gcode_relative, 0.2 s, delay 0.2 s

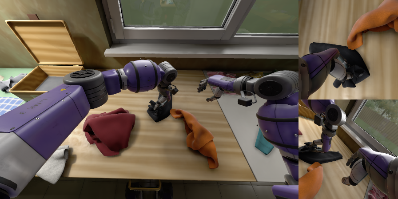R 471 -263 932, 16 8 -98, 87 46 18, 40, tips 15 19 124, 21 74 126, 4 74 125, -12 75 122. L 466 -44 816, -37 53 -77, -44 63 64, 1, tips 15 -34 125, 22 -50 126, 4 -50 126, -13 -48 122. Base. Head 0 53. Camera 165 0 1293, 61 0 -79, 0 -100 0

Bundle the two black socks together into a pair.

T1 G91 G1 X0.0 Y0.0 Z0.0 A0.0 B0.0 C0.0 S40.4
T2 G91 G1 X0.0 Y0.0 Z2.5 A0.0 B0.0 C0.0 S31.5
T2 M100 (thumb) 0.2 2.9 -0.1
T2 M100 (index) -0.1 -3.4 -0.2
T2 M100 (middle) -0.1 -4.5 -0.8
T2 M100 (ring) 0.7 -0.4 -1.3
